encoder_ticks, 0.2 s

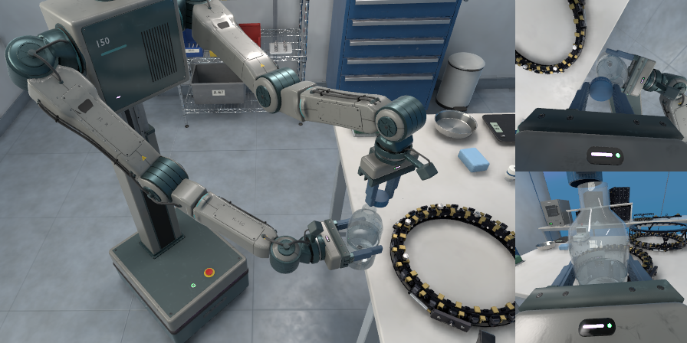R joints 45 -16 36 -95 48 -100, 819 135 169, 50 87 0, 87 -50 0, 78. L joints 74 -7 36 -2 -109 167, 816 149 293, 0 0 -100, -33 -94 0, 40. Torso joints 850. Camera 1066 -445 933, -54 49 -68, 70 71 -3
2563,1867,2462,972,2588,912,78,2885,1964,2457,2021,802,3949,40,850

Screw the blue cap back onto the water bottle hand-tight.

2562,1866,2466,970,2589,914,68,2881,1939,2464,2012,802,3949,1,850
